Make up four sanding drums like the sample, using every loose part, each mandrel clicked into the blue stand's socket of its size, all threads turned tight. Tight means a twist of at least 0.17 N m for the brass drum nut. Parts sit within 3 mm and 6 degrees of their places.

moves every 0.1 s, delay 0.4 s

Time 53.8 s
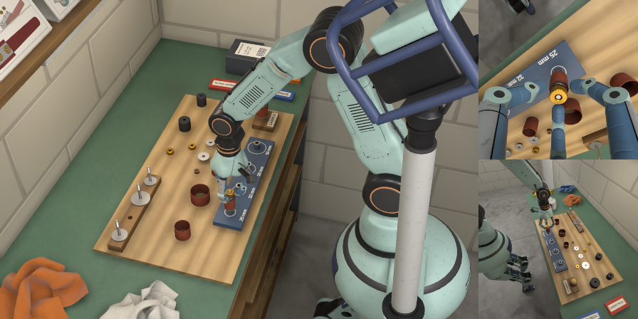C543 R497784526500600500403500477035t500475646i522513646m478513647e549656504

R500500500500445500500
R500500500500444500500
R500500500499444500500
R500500500499458500500
R500500500500479500500
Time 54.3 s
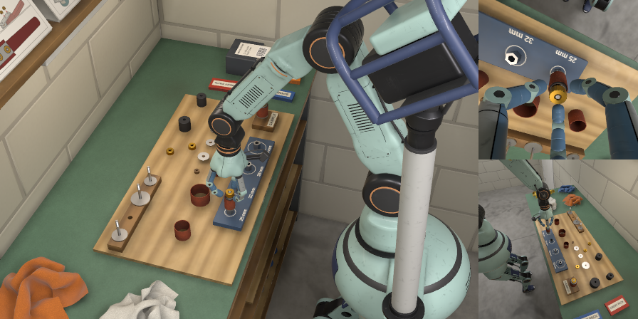C543 R497784526500600500469500405035t500475646i522513646m478513647e549656504

hold
hold
Rt500504500i496498500m504498500
hold
Rt500504500i496498500m504497500
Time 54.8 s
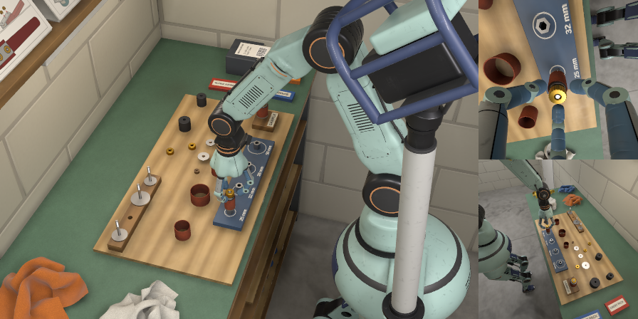C543 R497784526500600500548500412035t500475646i522513646m478513647e549656504

Rt500504500i496498500m504497500
Rt500501500i500499500m501500500
Rt500504499i495497498m506497498
Rt500509496i488493494m513493493
Ri490494496m511494495
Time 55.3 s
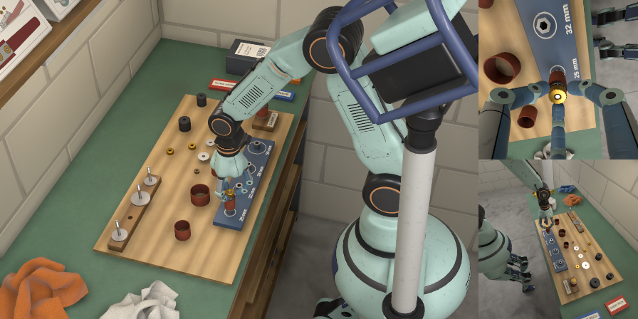C543 R497784526500600500548500412026t500479646i518511646m482510647e549656504

R500500501500504500500t500506498i493496497m509495496
R500500501500523500500t500507497i491495496m510494495
R500500500500543500500t500509496i489494494m513492493
R500500500501552500500t500510495i487493493m514491492
R500500500501556500500t500512495i485492492m516490491
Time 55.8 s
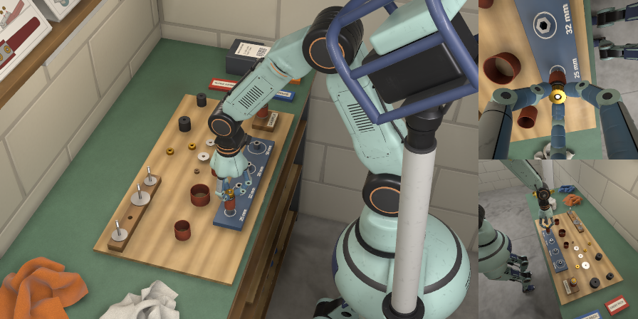C543 R497784526500600500547500412019t500482646i515508645m485509646e549656504

R500500500501555500500t500513494i483491490m517489489
R500500500500554500500
R500500500500556500500t500512494m517489490
R500500500501555500500i483492491
R500500500501554500500
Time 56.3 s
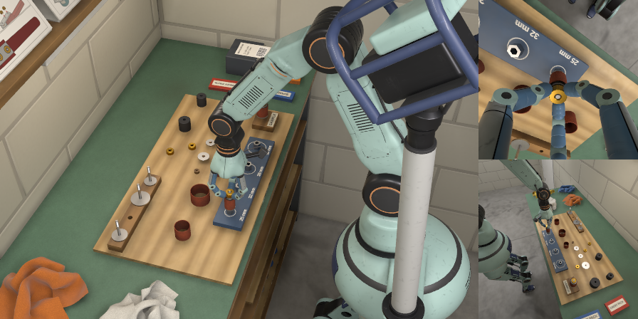C543 R497784526500600500466500406018t500483646i515508645m485509646e549656504

R500500500500554500500
R500500500500555500500
R501500500500556500500
R501500500501555500500
R500500500501555500500
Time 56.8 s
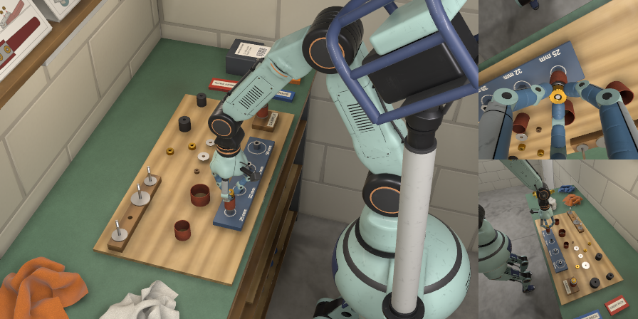C543 R497784526500600500402500482018t500483646i515508645m485509646e549656504

R500500500500555500500
R500500500500554500500
R500500500500555500500
R500500500501555500500
R500500500501554500500
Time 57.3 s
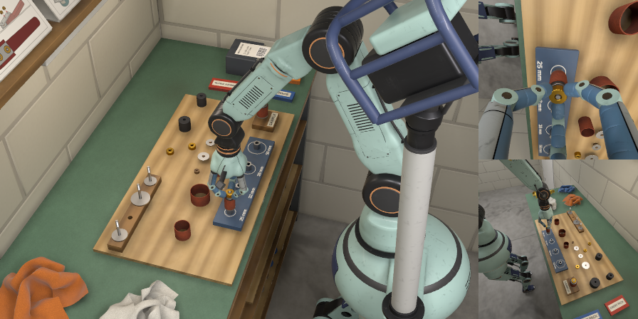C543 R497784526500600500435500576018t500483646i515508645m485509646e549656504

R500500500500555500500
R500500500500556500500
R500500500501554500500
R500500500501554500500
R500500500500555500500
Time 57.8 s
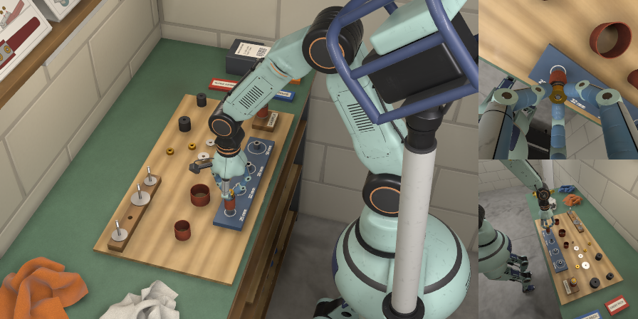C543 R497784526500600500532500595018t500483646i515508645m485509646e549656504

R500500500500555500500
R500500500500551499500
R500500500500531499500
R500500500500511500500
Rt500510495i486494493m514491492
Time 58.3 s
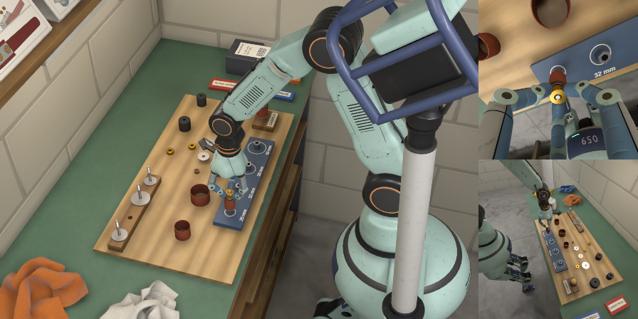C543 R497784526500600500598500520018t500483646i515508645m485509646e549656504

Rt500508497i488496495m511492494
Rt500506497i491497496m509494495
Rt500502499i497499499m503498499
Rt500499500i501500500m499501500
Rt500497500i503501500m498502500
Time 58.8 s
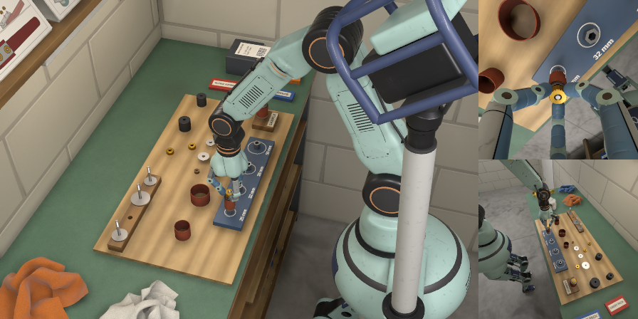C543 R497784526500600500598500482018t500483646i515508645m485509646e549656504

Rt500495500i504502500m496502500
Rt500494500i505503500m495503500
hold
Ri503502501
R500500500500497500500
R500500500500478500500
R500500500500456500500
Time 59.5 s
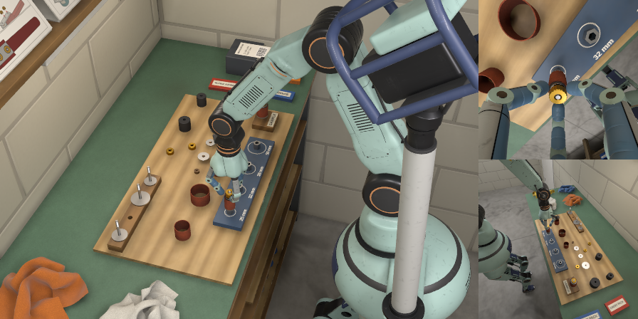C543 R497784526500600500598500483029t500477646i519511646m481511646e549656504

R500500500500446500500t500500501
R500500500500446500500
R500500500499446500500
R500500500499446500500
R500500500499444500500
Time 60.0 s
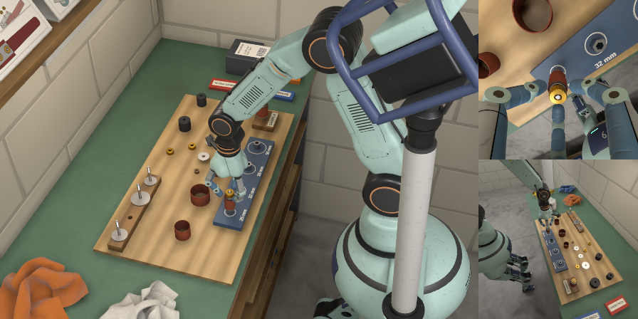C543 R497784526500600500599500516035t500475646i522512647m478513646e549656504

R500500500499445500500
R500500500499446500500
R500500500500446501500
R500500500500446501500
R500500500499445500500
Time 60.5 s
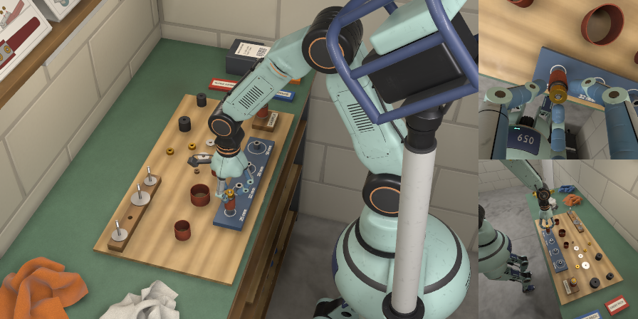C543 R497784526500600500536500593035t500475647i522512647m478513646e549656504

R500500500499445499500
R500500500500445500500
R500500500500446500500
R500500500499446500500
R500500500499445500500
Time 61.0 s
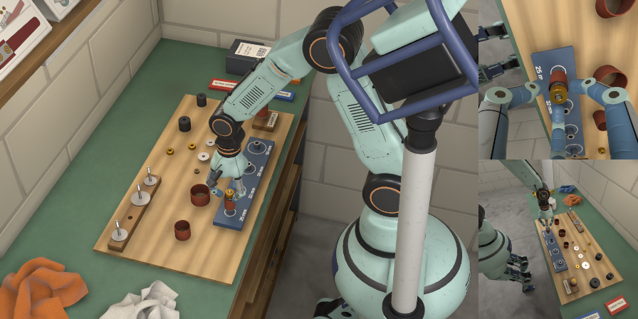C543 R497784526500600500439500579035t500475647i522512647m478513646e549656504

R500500500500445500500
R500500500500446500500
R500500500499446500500
R500500500499445500500
R500500500500445500500
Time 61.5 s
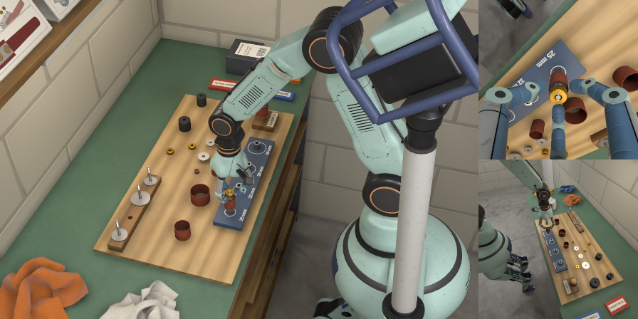C543 R497784526500600500401500487035t500475647i522512647m478513646e549656504

R500500500500445500500
R500500500500445500500
R500500500499445500500
R500500500499449500500
R500500501500467500500
